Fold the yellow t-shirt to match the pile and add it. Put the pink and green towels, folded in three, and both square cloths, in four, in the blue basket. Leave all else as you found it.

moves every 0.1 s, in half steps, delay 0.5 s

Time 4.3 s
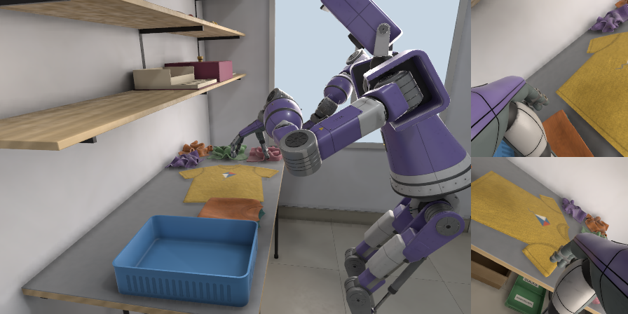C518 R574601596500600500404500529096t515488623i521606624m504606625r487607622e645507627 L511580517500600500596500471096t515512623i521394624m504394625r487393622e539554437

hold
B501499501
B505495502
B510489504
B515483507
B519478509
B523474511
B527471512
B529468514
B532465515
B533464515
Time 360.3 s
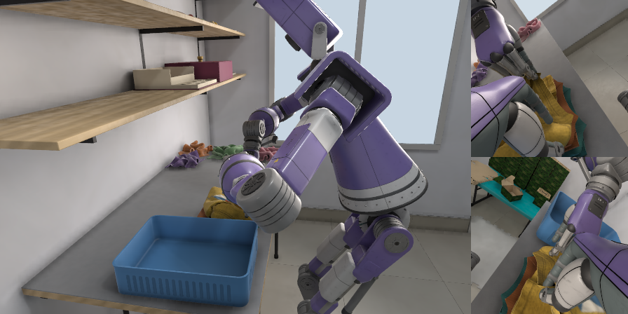C518 R511609506500600500474500403000t516539623i516555624m507545563r490543556e550554595 L506617477500600500488500401018t515476625i515430626m506456575r490460566e513559381

L503512499i500499500
hold
Li500498500
Lt500499500i500501500
Lt500494499i500506499m500500499r500500499
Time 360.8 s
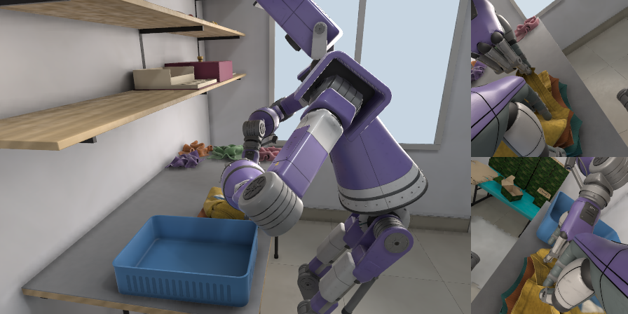C518 R511609506500600500474500403000t516539623i516555624m507545563r490543556e550554595 L506621477500600500488500401029t515484625i515424626m506456575r490460566e514561382

Lt500497500i500502500r500499500
Lt500494499i501506499r500500499
Lt501491499i502511499m500500497r500500497
Lt500501500i501501500m500500501r500501500
Lt500496500i501505500m499500500
Lt499503501i499498501m500500502r500500502
Lt500496500i500504500m500500499r500499500
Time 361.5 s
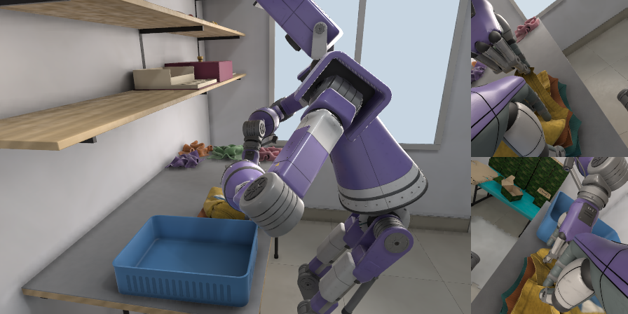C518 R511609506500600500474500403000t516539623i516555624m507545563r490543556e550554595 L506621477500600501488501401025t515480624i514425625m507456574r490459566e514561382

Lt499500500i500501500m500500501r500500501
L498506499t500498500i500502500
Lt500492498i501509498m500500499r500500499
Lt500500501i500500501m500500501r500499500
Lt500495499i500506499m500500499r500500499
Lt501490498i501512498m500500497r500500497
Lt502486496i502515496
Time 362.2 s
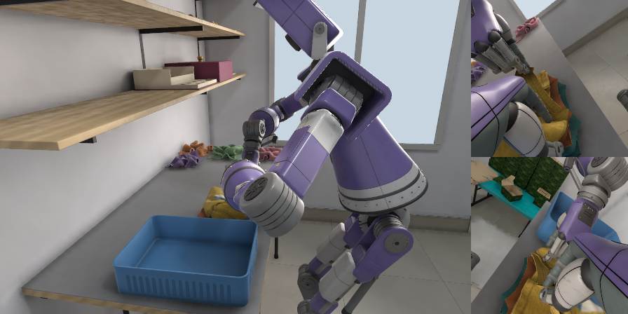C518 R511609506500600500474500403000t516539623i516555624m507545563r490543556e550554595 L506621477500600501488501401017t515475624i515429625m506456574r490460566e514561382

Ri502486494 Lt501489497m500500497r500500497
Lt500492498i501510497m500500497r500500497
Lt500496499i501505499m500500497
Lt500495499i501507499m500500497r500500497
Lt500494498i501508498m500500497r500499497
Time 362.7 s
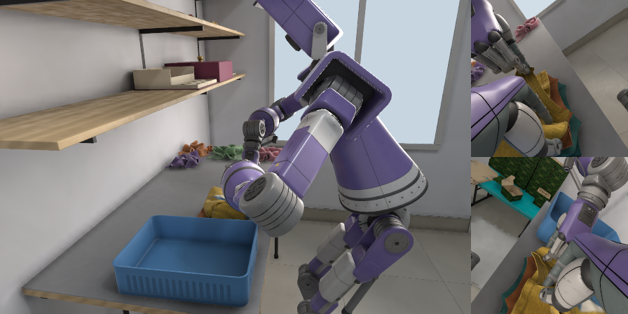C518 R511609506500600500474500403000t516539623i516555624m507545563r490543556e550554595 L506622478500600500488500401005t516466623i516436624m506457571r490460564e514561382

L500502500t500493498i501509497m500500497
Lt500492498i501510497m500500497r500499498
Lm500499498r500499498
Lt500491497
Li502511496m500499499r500499499
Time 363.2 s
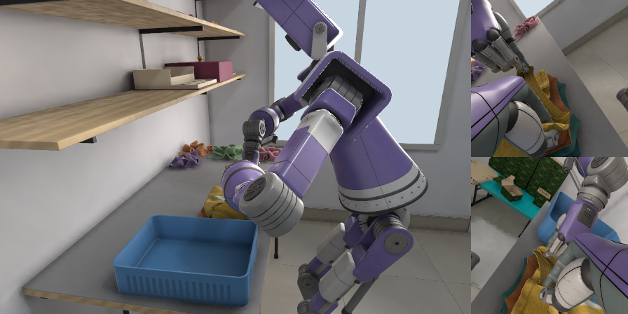C518 R511609506500600500474500403000t516539623i516555624m507545563r490543556e550554595 L506622477500600500488500401000t516459621i517443623m506457567r490460559e514561382

Lt501490496
hold
hold
L498496499
L494484498
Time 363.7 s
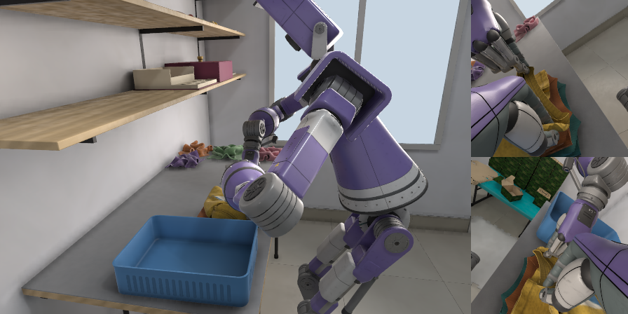C518 R511609506500600500474500403000t516539623i516555624m507545563r490543556e550554595 L506622477500600500488500401000t516459622i517443624m507455563r490457556e514562382

L492472499
L492468499
L492468499
L492470497t500490497
L494470498
L492470499
L494478500i502512496
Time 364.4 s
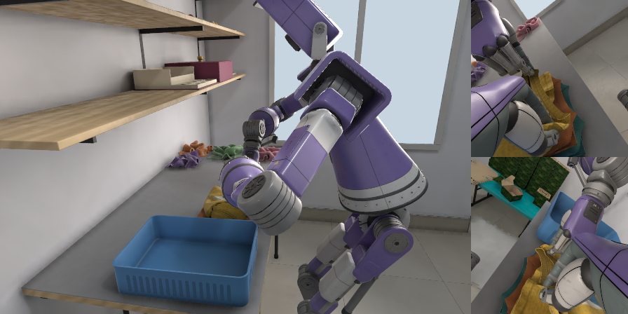C518 R511609506500600500474500403000t516539623i516555624m507545563r490543556e550554595 L505617477500600500488500401000t516459622i517443624m507455563r490457556e513560382

hold
Lt501490496i502513495
L500500500t500489496
hold
hold
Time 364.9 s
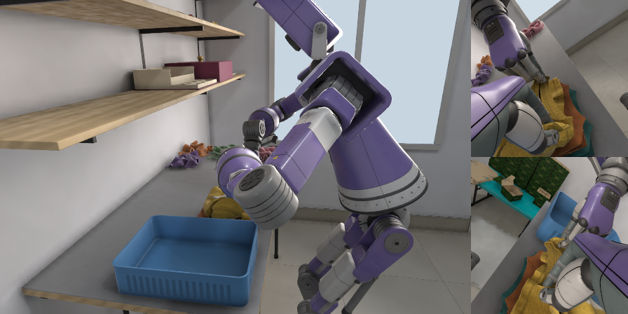C518 R511609506500600500474500403000t516539623i516555624m507545563r490543556e550554595 L503609477500600500488500401000t516458622i517443624m507455563r490457556e511556381

R486484503 L490484503
R474466508 L479466505
R462454510 L469454508
R458450510 L467450509502500501500
R455450512 L464450511
R455454512 L462454510
R453456513 L458458510
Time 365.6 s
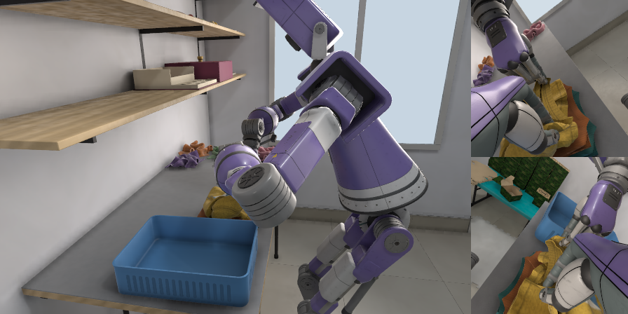C518 R509606507500600500474500403000t516539623i516555624m507545563r490543556e549552595 L501606477500600500488500401000t516459623i517443624m507455563r490457556e510555381

R455462514 L457462512e474480518
R453464513 L453462513
R450466514 L451466512
R448470513 L448472513
R448478513 L448476513
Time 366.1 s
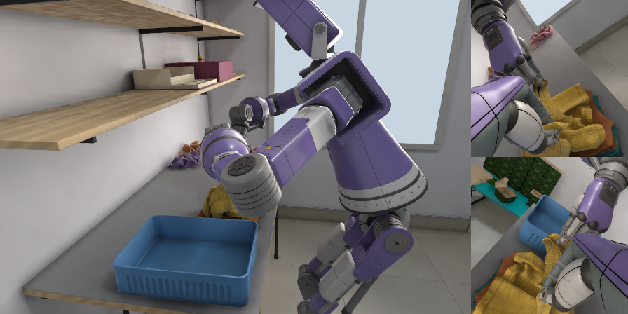C518 R497593510500600500474500403000t516539623i516555624m507545563r490543556e543547595 L491593480500600500488500401000t516459623i517443624m507455563r490457556e504551385

R446484515501500503500 L446482515501500503500
R443488516 L443488516501500504500
R441490515502500505500 L441490517501500504500
R443492516502502507500e475490487 L441492515501500504500
R450494514 L449494512502500507500
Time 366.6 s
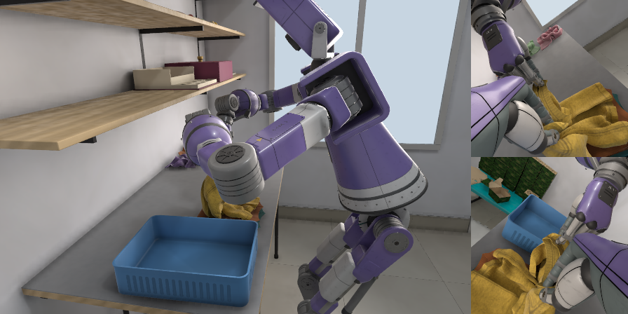C518 R484585513500600500474500403000t516539623i516555624m507545563r490543556e536544592 L478585483500600500488500401000t516459623i517443624m507455563r490457556e497548391

R460494511501500504500 L461494509
R477496505 L479496505
hold
L500500500
hold
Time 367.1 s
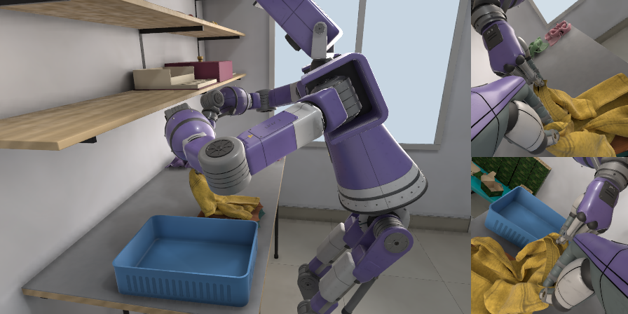C518 R469583518496600501474500403000t516539623i516555624m507545563r490543556e530542588 L463582487496600501488501401000t516459623i517443624m507455563r490457556e492547399

hold
hold
hold
hold
R479510505502500507500 L479510505502500507500
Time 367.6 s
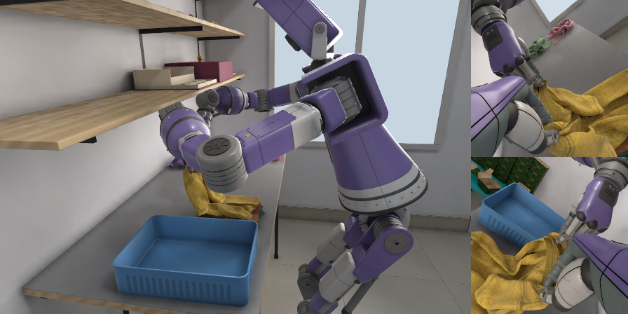C518 R466582518495600501474500403000t516539623i516555624m507545563r490543556e529542587 L460582488495600502488501401000t516459623i517443624m507455563r490457556e491547400

R458520510502500511500 L458522510502500513500
R444528514503500514500 L441530515502498513500e492504523
R437530516503500514500 L437532516502498513500
R437534516503500514500 L435534515503500516500
R441538517503500516500 L441538515503500516500
R443542516503500516500 L444540514503500514500
R448544513503500514500 L448544513503500514500
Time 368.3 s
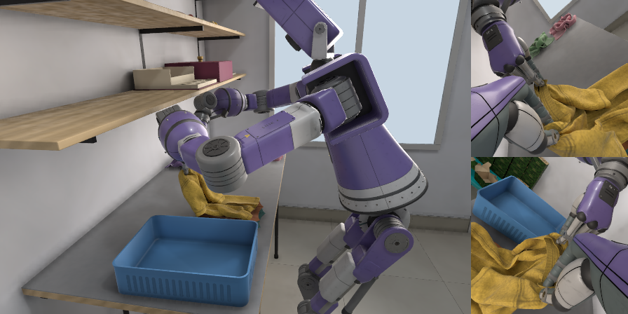C518 R458585520488599502474499403000t516539623i516555624m507545563r490543556e527544585 L452586490489599502488501401000t516459623i517443624m507455563r490457556e490548403

R453548513503500514500 L452548510503500514500
R455552514502500513500 L454552509502500513500
R460552511502500513500 L459552509502498513500
R462554510502500511500e489518477 L462554510502498513500
R467556509503502510500e489518473 L466556507502500511500
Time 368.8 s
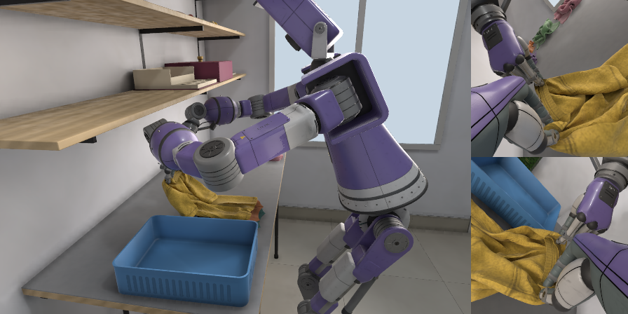C518 R442596524476597505475499403000t516539623i516555624m507545563r490543556e522549579 L436596494476597505488502401000t516459623i517443624m507455563r490457556e489552412

R467556509504502508500e487520466 L468558506501500509500
R469556508502500507500e486522461 L468554506502500507500
R472560507502500507500 L473562505502500505500
R475556506502500507500 L473554503502500507500
R477552505502500507500 L476552502502500507500
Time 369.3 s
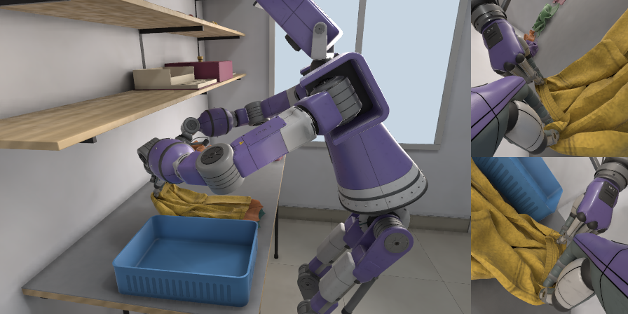C518 R431610527466594507475498403000t516539623i516555624m507545563r490543556e519555571 L425611496466594506488502401000t516459623i517443624m507455563r490457556e489558420

R482546504502500507500 L480546503500498506500
R485536505 L486536503500498506500
R492520504501500504500 L491520501
R497506501501500503500
hold
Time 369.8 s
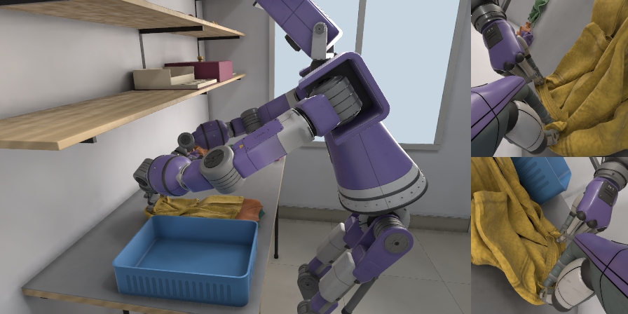C518 R424625529461592508475497403000t516539623i516555624m507545563r490543556e515560559 L417625497461592508487504401000t516459623i517443624m507455563r490457556e490562433

hold
hold
hold
hold
R501500503t501510496i502489496m500500502r500499501 L499502497t501493497i501510496m500500502r500500501
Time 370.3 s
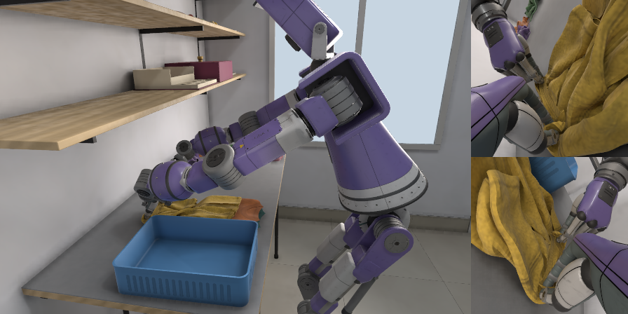C518 R422630529458590508475497403000t516539623i516555624m507545563r490543556e514562554 L415630498458590508488503401000t516459623i517443624m507455563r490457556e491563438

R501502504t500500499i500500499m500500504r500498505 L499502496t499503500i499501499m500500504r500501505
R501502504t499495501i499504501m500498508r500497507 L499502496t499509502i498496501m500502508r500502508
R501502503t500488501i499512501m500499506r500499506 Lt499516502i498489501m500501506r500500507
R501498503t500492501i499508501r500499505 L499498497t500511502i499493502r500501505
R504482501t500491501i499510500m499500502 L501482496t500510500i499490500m500500502r500501503
R508462503t500498500i500502500m499500502r500500502 L504464495t500502500i500497500m500500502
R512448502t500494500i500506500m500500502 L509448493t500506500i500494500e493486449
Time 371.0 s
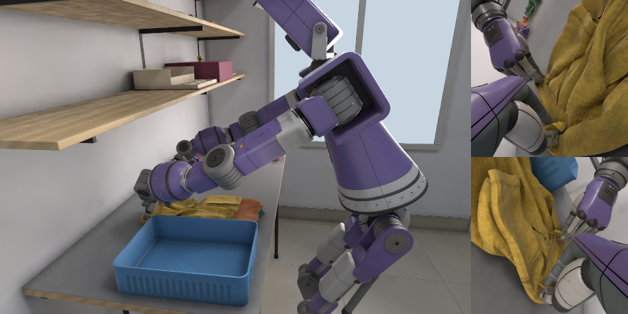C518 R422630530458590508475497403000t515538623i516556625m507544567r490541561e514562554 L415630497458590508488503401000t515462623i516441624m507456567r490459560e491563437

R513442500t500498500i500501500m500500502 L511442493t500501500i500499500m499500502e494482447
R513440500t500493500i500506500m500500502 L512440491t500506500i500495500m499500502e494480451
R516440502499502497500t500494500i500505500 L514442490501500498500i500497500
R522438504496506492500e512468545 L516436485501496492500
R530436506493512485500 L524436479500490483500
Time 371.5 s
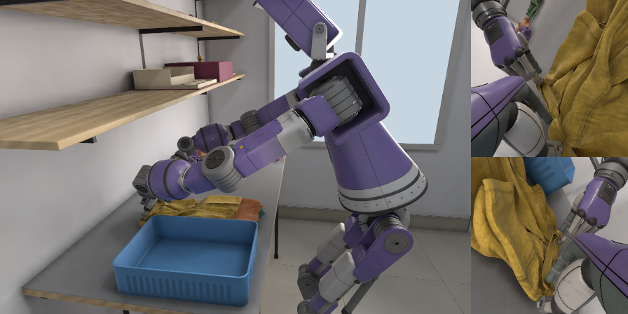C518 R423625531458590509475498403012t515528624i515567625m506543572r490540566e515561559 L415625496458590508488503401016t515475624i515431625m507457572r490460566e490563433

R539436510492514482500 L531436473499488480500
R550432514492516480500 L537432467499486480500
R558432516492516480500 L546432461499486478500
R563430520492516480500 L550430456499486478500
R563434520492514480500 L552436455501488479500
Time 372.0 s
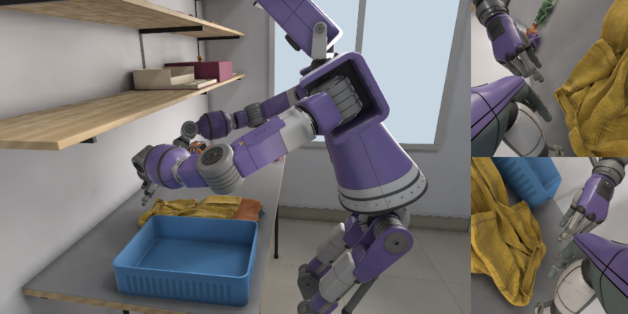C518 R429607531463593508470497405024t515520624i515574625m506543574r490540566e520553573 L420607492463593506492504400024t515481624i515426626m506457574r490460566e489556418

R565438521492514480500 L552438455501486479500e514466443
R561444520492516480500 L549442458499486478500
R553442519492516482500 L543448462499488478500
R504498499500500500500 L504498499500500500500
hold
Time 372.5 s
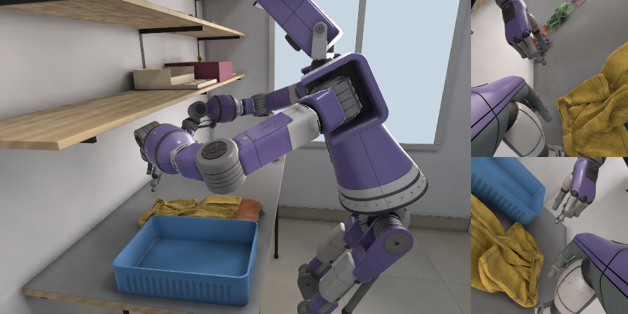C518 R445589536481598506456497410024t515520624i515574625m506543574r490540566e529545586 L433589482480598502505503400024t515481624i515426626m506457574r490460566e491549402

R495500496501498504500 L495500507501502504500
L494500506
R497500497
L499500502500500500500
L504506499
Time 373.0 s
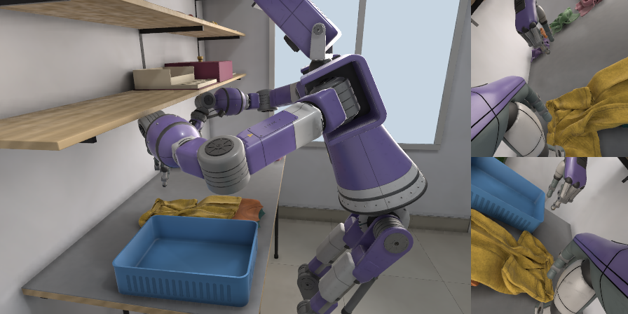C518 R454586538492600504451500413024t515520624i515574625m506543574r490540566e533543591 L441586476491600499511500401025t515481624i515426626m506457574r490460566e493546396

L509510499
L513514498
L510508497
hold
hold
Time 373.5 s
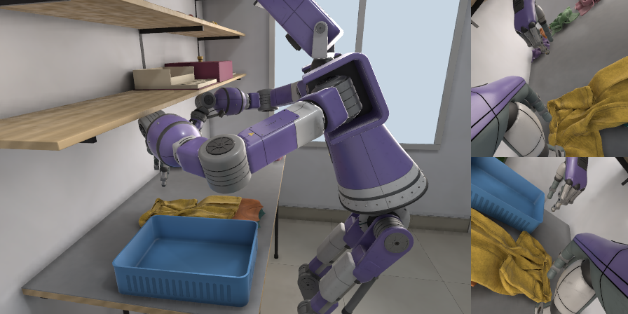C518 R453586538490599505452499412024t515520624i515574625m506543574r490540566e533543590 L441586477489599500511501401025t515481624i515426626m506457574r490460566e493546397

hold
R499500497 L500500500
R499512480499496497500
R496528463499492496500i500499500
R495540447499490496500
R496544441498490495500t500501500
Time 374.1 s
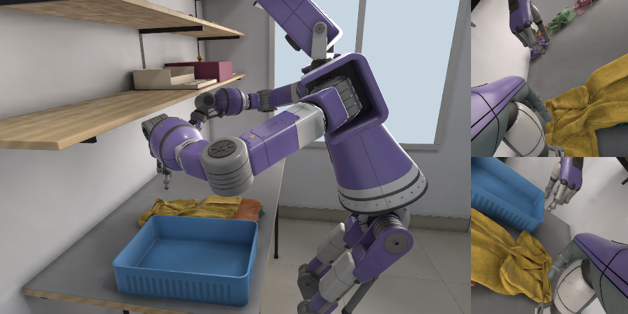C518 R453586538490599504452499412024t515520624i515574625m506543574r490540566e533543590 L442588476489599500511501401025t515481624i515426626m506457574r490460566e494547395

R495548437498492495500
R494550434498492495500t500501500
R495552437498490495500
R494550445498490495500
R496546458499490496500t500505499i500495499m500500499
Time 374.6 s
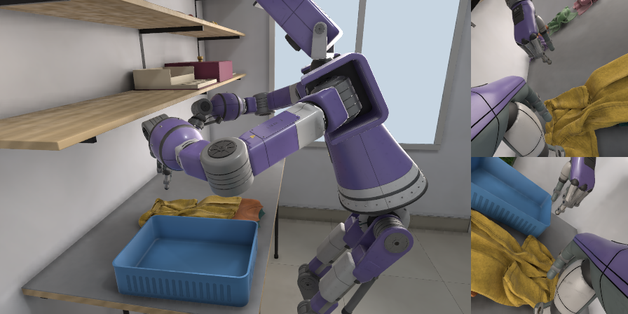C518 R452594527494600503458500409024t515520624i515573625m506543574r490540566e527547584 L443588476489599500511501401025t515481624i515426626m506457574r490460566e494547395

R496546469499492496500t500500501i500499500m500501500
R496542482499496497500t500505499i500495499m500500499r500500499e489512477
R497538490t500498500i500501500m500500501r500500501
R498536495r500500501
R499538496r500500501
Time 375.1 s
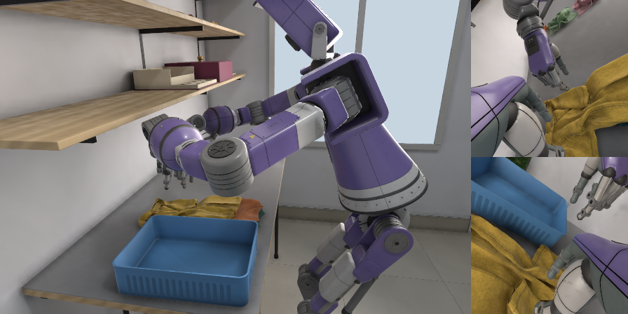C518 R451607512499600501466500406021t515521624i516572625m506543574r490540566e520554573 L443588476489599500511501401025t515481624i515426626m506457574r490460566e494547395

R499534496
R499528497i499501500
R500526500
R500524500
R500518500
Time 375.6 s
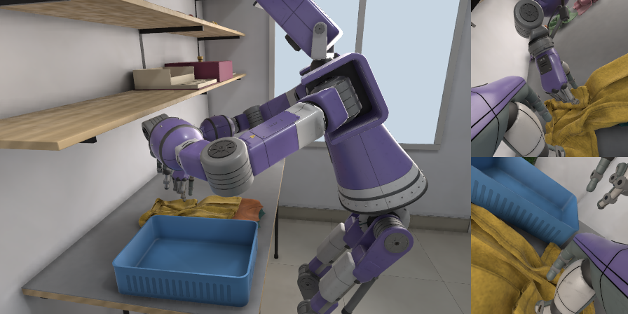C518 R451618509500600500467500405021t515522624i516571625m506543574r490540567e519558568 L443588476489599500511501401025t515481624i515426626m506457574r490460566e494547395

R500514500
R500508500t500501500
Rt501506499i501495499m500500499r500500498
Rt501511498i502490498m500500497r500500497
Rt501515497i502486497r500500497
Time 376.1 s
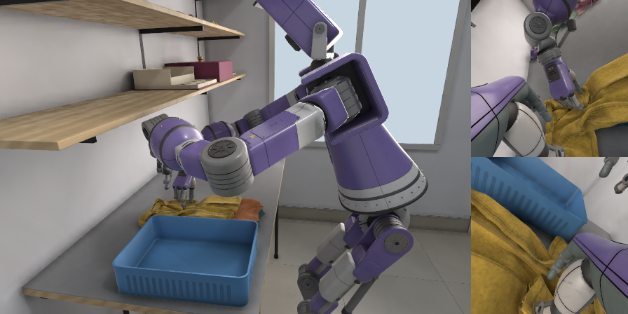C518 R451625508500600500467500405022t515521624i515572625m506543574r490540567e519561565 L443588476489599500511501401025t515481624i515426626m506457574r490460566e494547395

Rt500513497i501488497m500500497r500500497
Rt500510498i500491498m500500497r500500497
Rt500507499i500493499m500500497r500500497
Rt500505499m500500497r500500497
Rt501505499i501495499m500500497r500501497
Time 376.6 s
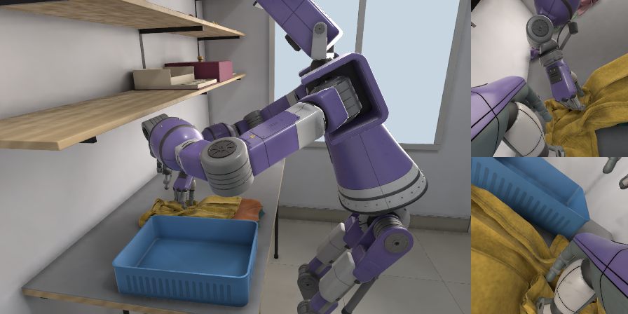C518 R451626508500600500467500405007t516531622i517563623m506543572r490540564e519562565 L443588476489599500511501401025t515481624i515426626m506457574r490460566e494547395

Rt501505499i501495499m500500497
Rt501506499i501494499m500500497r500501497
Rm500500497r500501498
Rt500507498i501492498m500501498
Rt500508497i501492497r500501499
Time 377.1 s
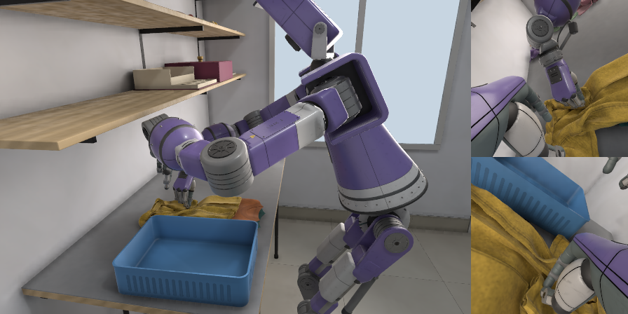C518 R451626508500600500467500405000t516541620i517553622m506543567r490541559e519562565 L443588476489599500511501401025t515481624i515426626m506457574r490460566e494547395

Ri501491497m500501499
R500502500t501509497m500501499r500501499
hold
Rt499497503i499503503m500499512r500497510
Rt499498502i499502502
Rt500500502i500499501
Rt500503501i501495500
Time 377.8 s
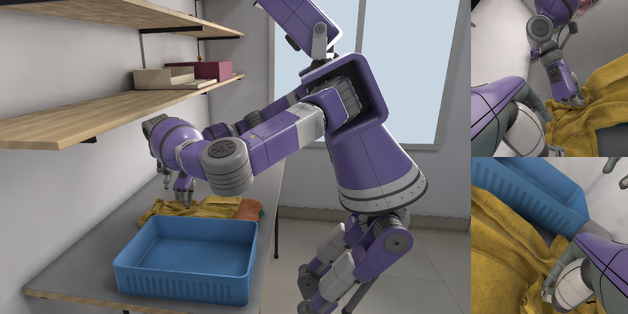C518 R450626508500600500467500405000t516542621i517552623m507545563r490543556e519562565 L443588476489599500511501401025t515481624i515426626m506457574r490460566e494547395

hold
Rt500506500i501495499
Rt500507499i500495498
Rt500506498
Rt502512495i502489496m500500497r500501498
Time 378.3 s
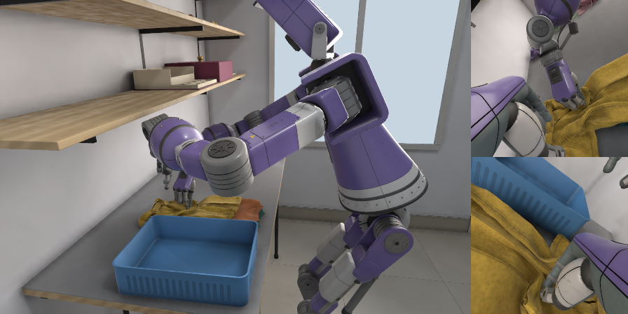C518 R451626508500600500467500406000t515540624i516554626m507544574r490540565e519562565 L443588476489599500511501401025t515481624i515426626m506457574r490460566e494547395

Rt502517492i503482493r500500497
Rt502519492i503480492m500500497r500500497
Rt502518493i502481492m500500497r500500497
R499498502m500500497r500500497
R499486510m500500497
